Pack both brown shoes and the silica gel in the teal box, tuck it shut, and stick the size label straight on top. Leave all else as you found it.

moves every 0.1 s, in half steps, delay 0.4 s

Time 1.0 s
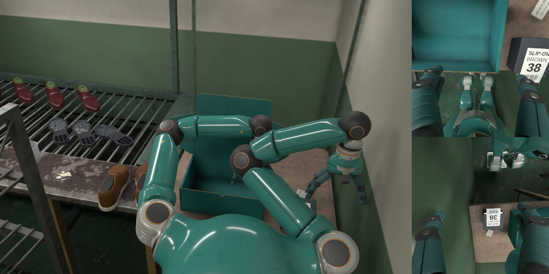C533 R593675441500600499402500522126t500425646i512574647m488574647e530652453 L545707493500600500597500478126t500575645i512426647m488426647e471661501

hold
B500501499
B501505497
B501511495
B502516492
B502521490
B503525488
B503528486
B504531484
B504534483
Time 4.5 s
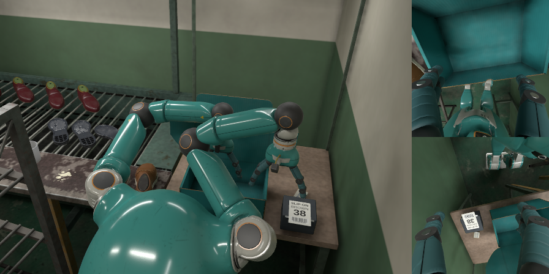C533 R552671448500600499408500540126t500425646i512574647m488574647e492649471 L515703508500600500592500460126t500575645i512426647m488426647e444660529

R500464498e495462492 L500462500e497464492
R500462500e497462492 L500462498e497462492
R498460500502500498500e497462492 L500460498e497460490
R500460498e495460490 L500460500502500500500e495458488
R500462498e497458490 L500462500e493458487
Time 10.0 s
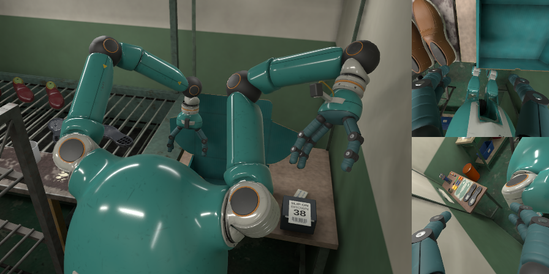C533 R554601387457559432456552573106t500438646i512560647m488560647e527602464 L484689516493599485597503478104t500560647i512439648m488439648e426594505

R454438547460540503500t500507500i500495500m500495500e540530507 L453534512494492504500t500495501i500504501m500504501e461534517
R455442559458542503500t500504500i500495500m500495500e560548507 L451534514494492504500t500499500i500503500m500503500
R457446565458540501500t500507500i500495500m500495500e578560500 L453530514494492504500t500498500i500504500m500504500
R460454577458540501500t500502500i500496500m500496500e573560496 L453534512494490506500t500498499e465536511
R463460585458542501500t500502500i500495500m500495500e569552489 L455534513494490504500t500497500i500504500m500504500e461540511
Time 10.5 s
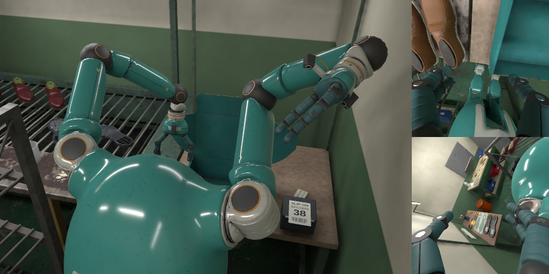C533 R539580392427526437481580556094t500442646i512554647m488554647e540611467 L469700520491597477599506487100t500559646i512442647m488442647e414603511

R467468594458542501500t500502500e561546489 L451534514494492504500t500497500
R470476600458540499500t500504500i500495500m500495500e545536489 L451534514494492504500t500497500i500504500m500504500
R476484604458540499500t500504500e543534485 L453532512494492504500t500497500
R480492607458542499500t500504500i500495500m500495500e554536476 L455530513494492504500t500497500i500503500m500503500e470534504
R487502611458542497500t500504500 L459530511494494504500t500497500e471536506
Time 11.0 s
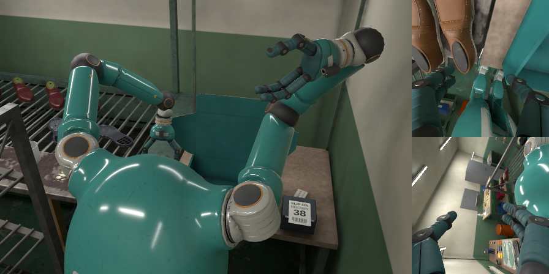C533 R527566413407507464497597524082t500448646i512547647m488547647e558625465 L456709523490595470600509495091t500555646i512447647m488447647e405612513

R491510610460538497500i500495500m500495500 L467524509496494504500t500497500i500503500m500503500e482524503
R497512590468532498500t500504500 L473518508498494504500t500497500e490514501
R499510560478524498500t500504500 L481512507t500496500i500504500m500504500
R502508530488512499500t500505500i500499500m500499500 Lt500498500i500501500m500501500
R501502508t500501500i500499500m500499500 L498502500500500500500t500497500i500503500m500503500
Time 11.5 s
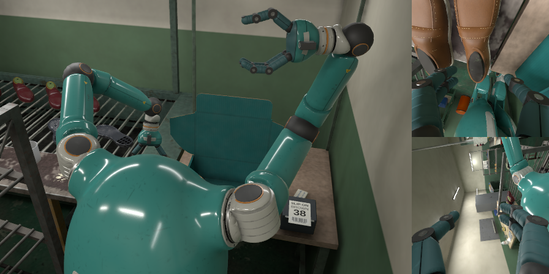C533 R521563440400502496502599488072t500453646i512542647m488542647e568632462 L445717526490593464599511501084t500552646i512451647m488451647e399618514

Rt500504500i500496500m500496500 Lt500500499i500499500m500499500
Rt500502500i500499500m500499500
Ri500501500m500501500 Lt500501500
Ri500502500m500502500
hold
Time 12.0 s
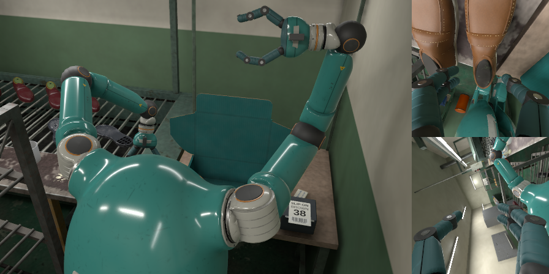C533 R521565456401504513500595470061t500459646i512537647m488537647e571636460 L440720527489592463599513503076t500547645i512454647m488454647e397621514

R500498498
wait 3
L500512500t500497500i500502500m500502500
L500526500498500500500t500493500i500505500m500505500
L500540500t500498500i500501500m500501500
L502550502t500493500i500506500m500506500
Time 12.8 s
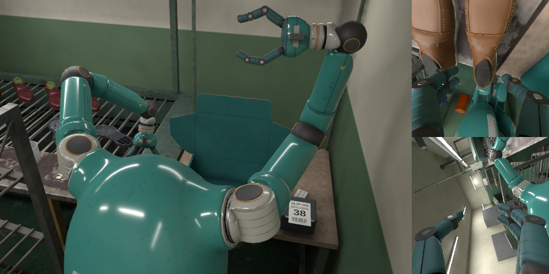C533 R521565455401504513500595470061t500460646i512538647m488538647e572635460 L440720527489592463599513503078t500548646i512453647m488453647e397621514

L502552502t500498500i500503500m500503500
L500546500t500495500i500504500m500504500
L500534500t500499500i500503500m500503500
L500524500t500495499i500504499m500504499
L500512502t500500499i500501500m500501500
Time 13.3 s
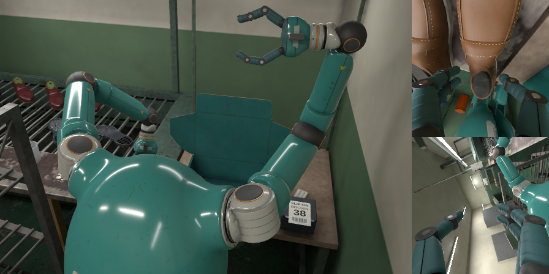C533 R521565455401504513500595470061t500460646i512538647m488538647e572635460 L440729527489592462599513503068t500542646i512457647m488457647e400626516

Lt500501500
hold
Lt500500501m500503500
Lt500493500i500505500m500505500
Lt500486498i500510499m500510499
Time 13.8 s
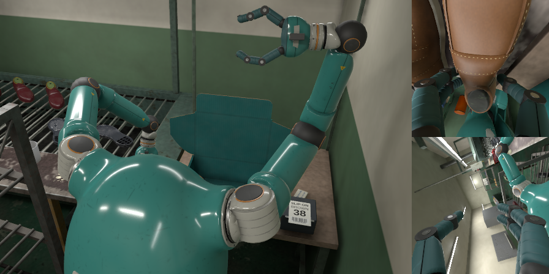C533 R521565455401504513500595470061t500460646i512538647m488538647e572635460 L441736527489592462599513503061t500539645i512461646m488461646e402631518

Lt500481496i500514498m500513498
Lt500481495i500516497m500514497
Lt500480495i500517497m500514497
Lt500480495i500518497m500515497
Lt500479495i500518497m500515497
Lt500476494i500521496m500519496
Lt500476494i500521496
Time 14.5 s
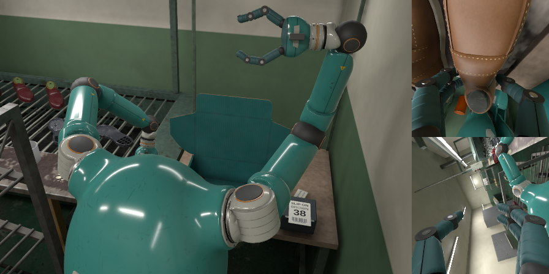C533 R521565455401504513500595470061t500460646i512538647m488538647e571635460 L440736527489592462599513503055t500536645i512463646m488465646e402631518

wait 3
R504512504496506502500 L500490500
R511526509490510503500 L500480500
R523550516484518505500 L502466500
R532572523475528506500 L502454500e494468494
R540588529469534508500 L500442500e491460489
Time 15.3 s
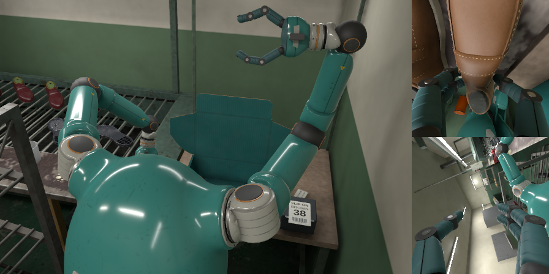C533 R521565455401504513500595470061t500460646i512538647m488538647e572636459 L440736527489592462599513503047t500532645i512467646m488469646e401631517

R542598531465538509500 L500432498
R544602533465540509500e532592448 L500426500
R545604536465540507500e524588448 L502424500
R543602535463540507500 L510428499498496500500
R544600533463540507500e533572414 L518432495498492500500
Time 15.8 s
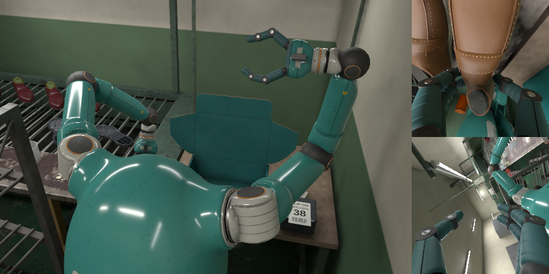C533 R528580461406503533487588454061t500460646i512538647m488538647e579652453 L440726527489592462599513503047t500532645i512467647m488469646e399624516

R543602535463540509500e529568410 L527440492500488500500
R543602535465540509500e514562423 L537444493500484500500
R543602535465538507500e503554438 L547456490498480502500
R543600537463540507500e498546446 L559464489500474500500
R543600537463540509500e496540452 L569470487500470500500
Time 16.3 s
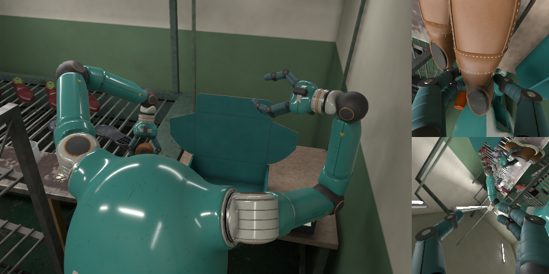C533 R540608472424512564458566438061t500460646i512538647m488538647e587676436 L442706527491592461599513506047t500532645i512467647m488469646e395615512

R543600535465540509500e495534456 L575474484500466500500
R543602535465540507500e495530463 L578478482500464500500
R543600535463540507500e492522471 L580476482500464500500
R543598537463540507500 L580478482500466498500
R543598537465542507500 L580478482500466498500
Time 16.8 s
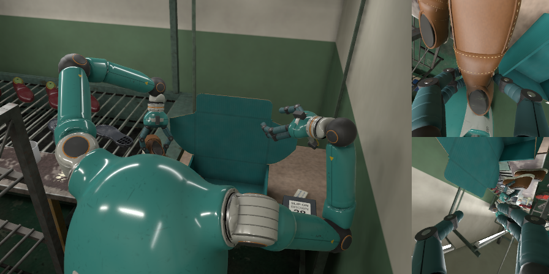C533 R554640484452533581427537442061t500460646i512538647m488538647e588693416 L459694523500592460594513530047t500532645i512467647m488469646e402608511

R543602537465542509500 L578482482498464500500e542484497
R545600538463542509500e509494493 L580482482500464500500e545478493
R545598538463540507500e512486499 L577490484500464500500e545482493
R547598538465540507500 L576496482500464500500
R545600540465542509500 L573506484500466500500
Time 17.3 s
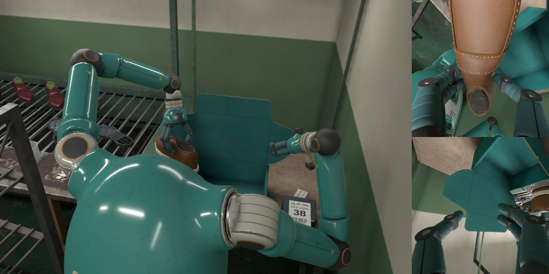C533 R566665494477556580408515463061t500460646i512538647m488538647e587697410 L479689519512592462581513557047t500532645i512467647m488469646e410605511

R543598539465542509500e501484532 L572514484500466498500
R545598540465540507500e503478538 L572524484500464498500
R549598538465540507500e498474548 L570532483500464500500
R547598540465540507500e493472558 L563536485500468500500
R547596540467540507500 L557534486500470498500
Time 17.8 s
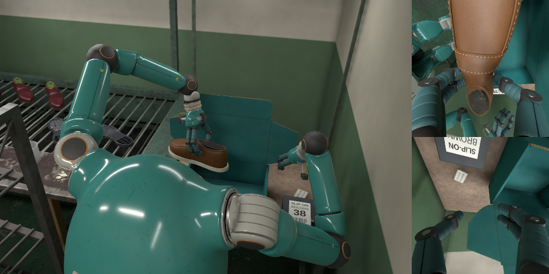C533 R578693505498580560400499498061t500460646i512538647m488538647e586696413 L501687514524592468557514581047t500532645i512467647m488469646e423601509

R543588535469538508500 L547532490500474500500
R536574531473532508500 L539526491500480500500
R524552522482522505500 L529520492500486500500
R515532513490512501500 L518514495500490500500
R506514506496506502500 L510506497
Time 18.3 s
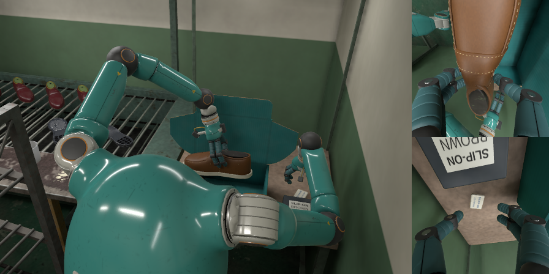C533 R592724517508596525408497540061t500460646i512538647m488538647e583688432 L521697510534592478526514596047t500532645i512467647m488469646e441602507

L502500498502498500500
hold
hold
Li500519495
hold
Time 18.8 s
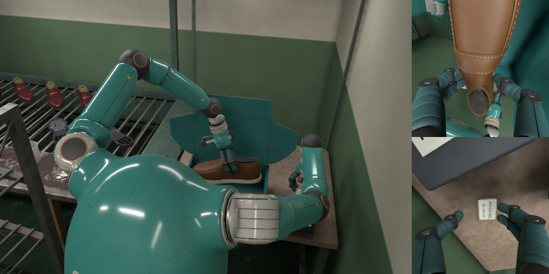C533 R597735521507599511415500553061t500460646i512538647m488538647e578683441 L527701508535592482516514598047t500532645i512467647m488469646e447603505

R500500502
R502500502
R500500502
hold
hold
hold
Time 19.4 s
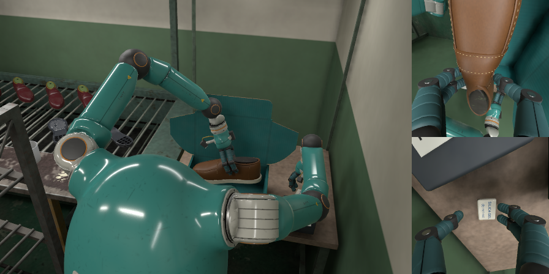C533 R597735521507599511415500553061t500460646i512538647m488538647e578683441 L526701508535592482516513598047t500532645i512467646m488469646e447603505

R497502514 L500510500
R494508526t500501500i500499500m500499500 L502524500502500502500
R496520524t500504500i500497500m500497500 L502542502506500506500
R501532512t500502500i500498500m500498500 L502554502505500508500
R504534504t500504500i500497500m500497500 L502564498504502506500
R504530504t500501500i500499500m500499500 L500570498
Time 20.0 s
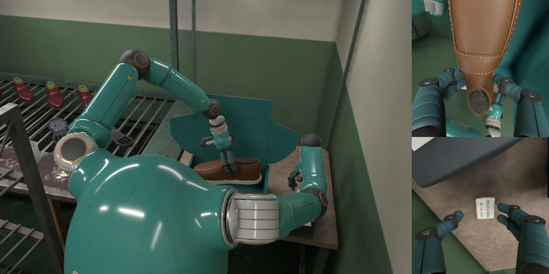C533 R596735523507599511415500553061t500460646i512538647m488538647e578683442 L527702508535592482516513598047t500532645i512467646m488469646e447603505

R502522504 L498574498502500500500
R502516502t500502500i500497500m500497500 L498576498
Rt500504499 L500566498
Rt500509498i500494499m500493499 L500554498
Rt500516496i500487498m500488498 L500538500
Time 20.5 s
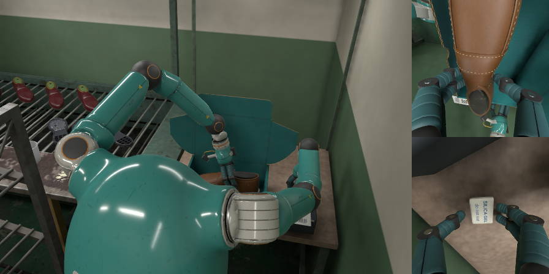C533 R597743526507599511415500553055t500464646i512536647m488536647e573681447 L527719508531594485516511598047t500532645i512467646m488469646e455611505

R502504498500502498500t500520494i500482496m500484496 L500524500
R500504498t500514497i500486498m500488498 L500508500
Rt500505500i500494500m500494500
Rt500497503i500500501m500500501
Ri500500501 L500500500t500483496i500515497m500512498
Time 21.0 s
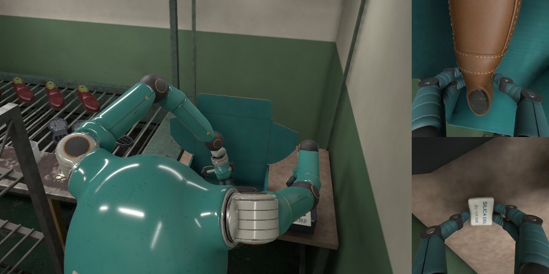C533 R597745527506599511415499553037t500475643i512529645m488528646e573681448 L527735508531594485516510598047t500532645i512467646m488469646e459623507

Rt500496502i500500501m500501501 Lt500494499i500505499m500504499
Rt500496501i500502501m500502501 Lt500501500i500499500m500499500
Rt500495501i500503501m500503501 Lt500502500i500498500m500498500
Lt500502500i500497500m500497500
Rt500497500i500504501 Lt500503500i500496500m500496500
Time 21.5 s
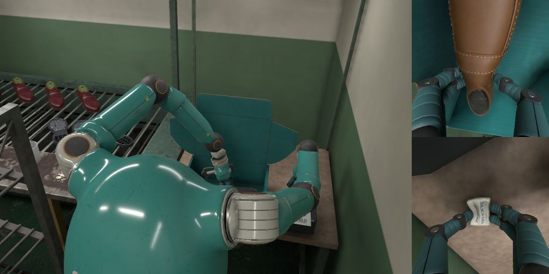C533 R597745526507599511416500554029t500477644i512524645m488524646e573681447 L527735507531594485516510598047t500532645i512467646m488469646e459624507

Rt500499500i500504502
Ri500505502 Li500497500
Li500497500
R500504500i500506502
Rt500503500i500502502m500497500
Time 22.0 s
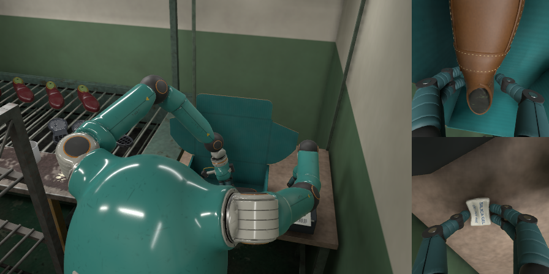C533 R597745526507599511416500554036t500472645i512524645m488527647e573681447 L527735507531594485516510598055t500536645i512463647m488465646e459624507

Rt500504499i500499500m500497499
Rt500508498i500495499m500493498
Rt500508498i500494499m500493498
Rt500508498i500494499m500493499 Li500500499
Rt500513496i500489498m500489498 Lt500499499
Rt500514495i500488497m500488497 Li500501499m500501500
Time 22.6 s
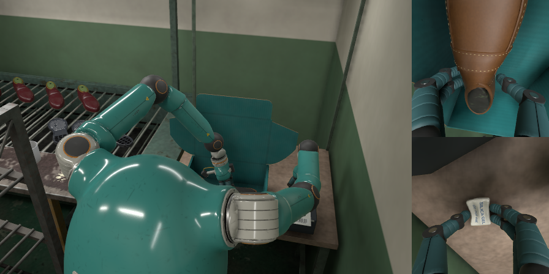C533 R597744526507599511416500553034t500474645i512524646m488525647e573681447 L527735507531594485516510598059t500538645i512460647m488463646e459624507

Rt500512496m500490497 Li500501500
Rt500507499i500493499m500494499
Rt500502501i500497500m500498500
Rt500500501i500499501m500499501 Lt500499500
R500504498t500499501i500500501m500500501 L502498502
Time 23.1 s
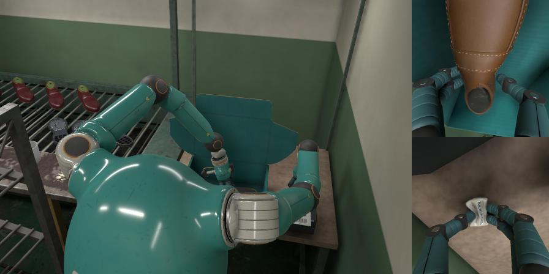C533 R597744527507599512416500554017t500483642i512517645m488517645e573681447 L527735507531594485516510598059t500538645i512460646m488463646e459624507

R500496498t500499501i500500501 L502488502
R498484496t500499501m500499500 L500472500
R496468496i500499500m500499500 L500448500i500501500m500499500
R496452496i500499500 L500428500t500501500
R494432494t500501500 L498416500t500501500
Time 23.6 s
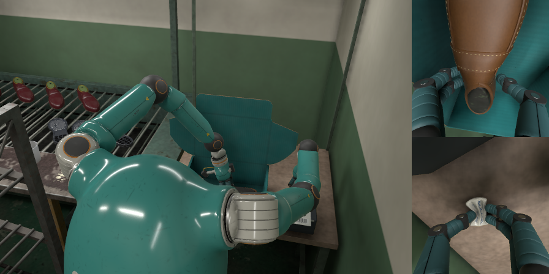C533 R597744526507599511416500554018t500482644i512517646m488517646e573681447 L527735507531594485516510598059t500538645i512460646m488463646e459623507

R494418494m500499500 L490418499498502500500t500502501m500498501
R492412493500496502500 L468434503498512500500
R487418489500490502500e529468488 L439458509498524502500t500502500i500499500m500498500
R477432484500480500500e529476482 L413480515498532502500t500501500
R471444480498472500500e525486482 L396494518496538502500t500502500m500498499
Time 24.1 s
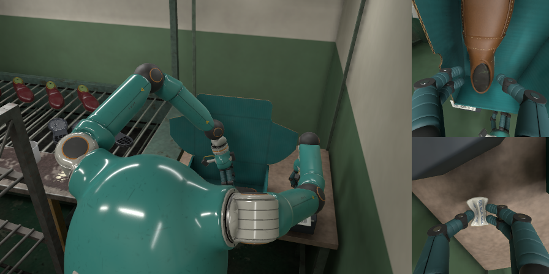C533 R596733525508599512416500554021t500480645i512518647m488518647e577680445 L526720508531594486516510598059t500538645i512461646m488463646e456612505

R462460473498460502500i500499500e528490476 L388502517496542502500m500499500
R454468470500452502500e530488470 L388500517496544502500t500502500i500498500m500498500
R450472468500446502500e533478468 L388496517498542502500
R448482468498444502500e532470472 L388500515498542502500t500502500i500497500m500498500
R446486474498446504500e521478482 L388502515496542502500
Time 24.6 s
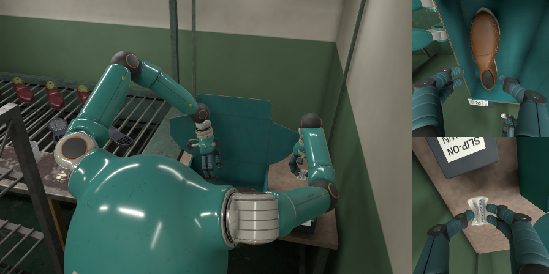C533 R591713521506599513409500541022t500479646i512518647m488518647e584674441 L508709510526594477538512592063t500540645i512461646m488461646e436606510

R443490482500446504500 L390500516496542502500t500502500m500498500
R441496487500444502500e506490498 L390502516498542504500t500502500
R441500489500444502500e504482502 L390502518498542504500t500502500i500498500m500498500e430516493
R438504495500446502500e495490510 L390504518496542502500t500502500e433518491
R436508499498446502500 L390510516496542502500t500502500i500497500m500498500e441516487
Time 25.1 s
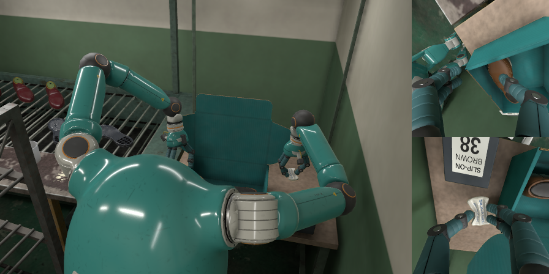C533 R575705512498599514401500487022t500479646i512518647m488518647e592669433 L473709515513593465574515566068t500543645i512458646m488458646e408610513

R434514503498444502500 L391520514498544502500e443526489
R436512503500444502500 L394522516498542502500t500502500m500498500e445526488
R434514503500444504500 L394530516498542504500m500498500e455522488
R435508505500446502500 L398530516498542502500t500502500i500498500m500498500e465514487
R436512503500446502500 L407532511496538502500e467518487
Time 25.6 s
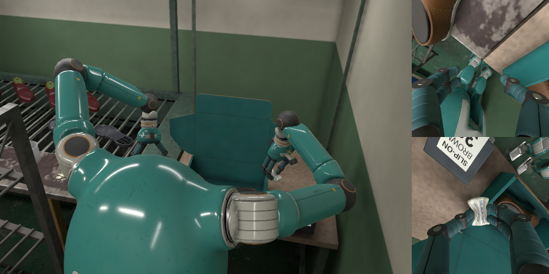C533 R560706510492599511418500442022t500479646i512518647m488518647e591667435 L446710519498592461592517535072t500545645i512456646m488456646e393614511

R440510503500448502500 L423526510498532502500e465522487
R452512500500460502500 L445520508500522502500m500499500
R468508499500474500500 L467512505500512500500
R486500501500486500500 L486502503500506500500
L496502500
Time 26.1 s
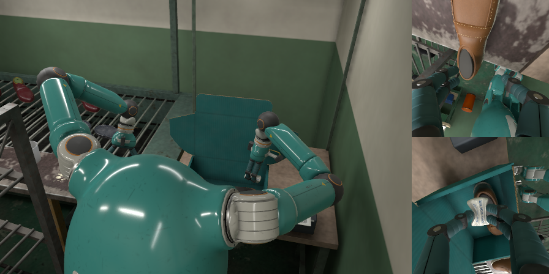C533 R541709510487599506459500409022t500479646i512518647m488518647e585669442 L417717523482591463598518497076t500547645i512454646m488454646e380620507

hold
hold
hold
hold
R500508500 L502512500t500499500i500501500m500501500
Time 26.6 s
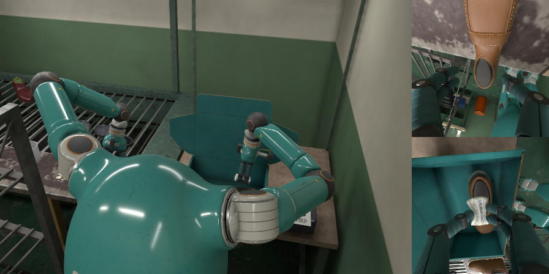C533 R534711510486599502481499402022t500479646i512518647m488518647e582669446 L408720524477591464597519485077t500548645i512453646m488454646e376622505

R502518498 L502524500t500497500i500503500m500503500
R502530496 L500538500t500496500i500504500
R502536496 L500546502t500497500m500503500
R502536498 L500546502t500496500i500503500m500503500
R502532498 L500542500t500490500i500508500m500508500
R500524498 L500532500t500499500i500502500m500501500
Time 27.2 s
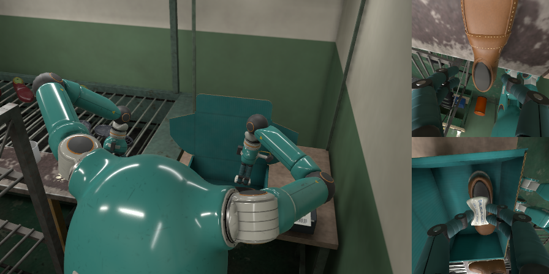C533 R534713510486599502480499402022t500479646i512518647m488518647e582670446 L409724524477591464597519485074t500546645i512455646m488455646e377623506

R500516498 L500522500t500492500i500507500m500507500
R500510498 L498512500t500501500i500500501m500501500
R500508500
Lt500503500m500499500
Rt500502499i500498499m500499499 Lt500498500i500502500m500502500
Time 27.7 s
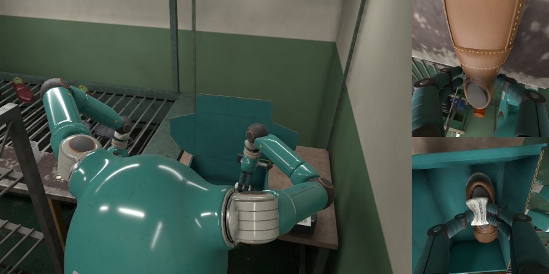C533 R534721509486599502481500402023t500479646i512519647m488519647e582674444 L409735524477591464597518485062t500539645i512461646m488460646e381630510

Rt500500499i500501500m500501500 Lt500492499i500506499m500505499
Rt500498500i500503500m500504500 Lt500498500i500502499m500502500
Rt500498500i500504500m500504500 Lt500494499i500505499m500505499
Rt500498500i500504500 Lt500490498i500508499m500508499
Rm500502500 Lt500492499i500507500m500507500
Rt500496500i500506500m500503500 Lt500487498i500510499m500510499
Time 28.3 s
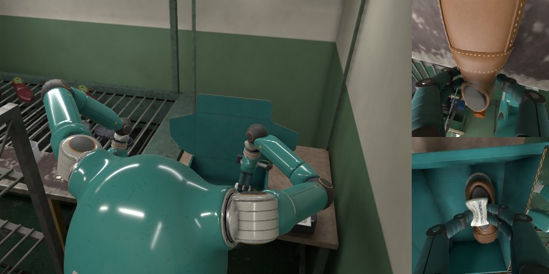C533 R534722510486599502480499402025t500478646i512520647m488520647e581674444 L408736524477591464597519485058t500538645i512463647m488463646e381630510

Ri500507500 Lt500484497i500512498m500512498
Rt500498500 Lm500511498
Ri500501500 Lt500483497i500513498m500513498
Rt500498500i500501500m500503500 Lt500477494i500518496m500518496
Lt500476493i500519496m500519496
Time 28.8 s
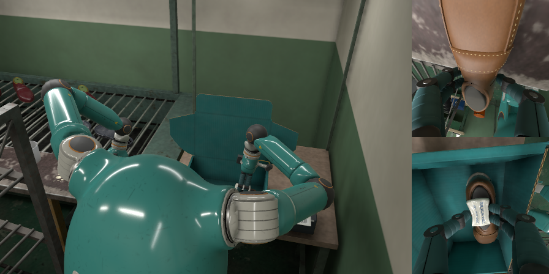C533 R534722510486599502480499402033t500474646i512524646m488524647e581675444 L408736524477591464597519485054t500536645i512465647m488465646e381630510

Lt500476493i500520496m500520496
Lt500476493
Rt500497500i500503500m500504500
hold
hold
hold
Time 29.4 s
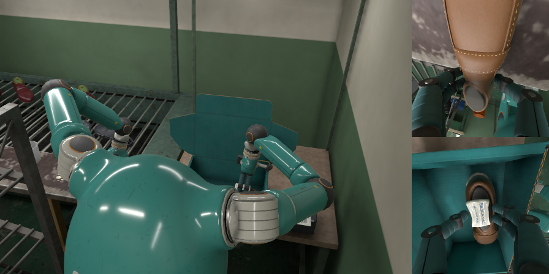C533 R534722509486599502480499402042t500470646i512529647m488529647e581675444 L408736525477591464597519485046t500532645i512469646m488469646e381630510

hold
hold
R500488500 L502474500
R500472500 L508446499
R504448500 L522422496
R510436501 L537410493e501454488
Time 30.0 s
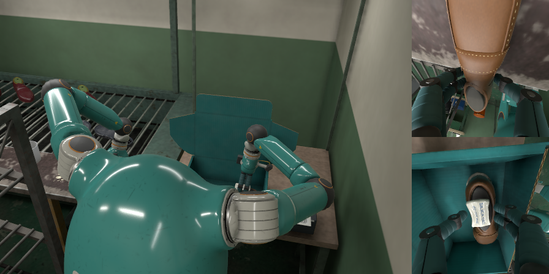C533 R534722509486599502480499402047t500467646i512532647m488532647e581675444 L408736524477591464597519485045t500531645i512469646m488470646e381630510

R532442504 L545402493
R554460508 L547404490500502500500
R571478510 L554414482500508500500
R583484513 L560424473500516500500
R587488511 L571436461498526500500
